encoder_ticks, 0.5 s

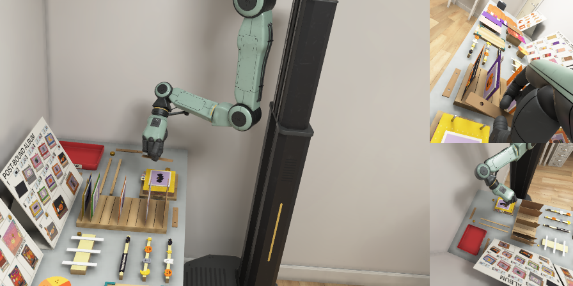R joints 31 -10 104 43 -105 -98, 356 -11 150, -1 12 -99, 26 96 11, 6, tips 22 38 129, 24 72 130, 8 54 76, -13 52 68. Torso joints 822. Base. Camera 326 1595 1071, -10 -88 -46, -99 5 12
2406,1934,3227,2533,849,933,6,22,38,129,24,72,130,8,54,76,-13,52,68,822,0,0,2048

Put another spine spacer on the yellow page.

2345,1955,3042,2501,931,773,0,22,44,126,24,66,128,8,54,76,-13,51,68,822,0,0,2048
